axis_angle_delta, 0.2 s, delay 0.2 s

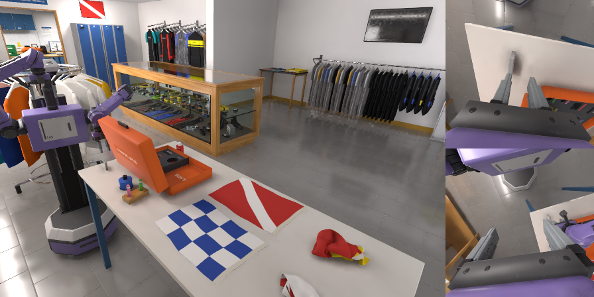R 291 -34 442, 0 0 -100, 0 100 0, 94. L 462 188 115, 16 3 -99, -12 99 1, 35. Base. Camera 2011 -106 776, -72 56 -41, 61 79 2

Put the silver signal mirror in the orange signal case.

right position: 0.0 0.0 0.0
left position: 0.3 -2.3 -1.1; rotation: -0.57 -0.72 0.39 0.6; gripper: 3.4
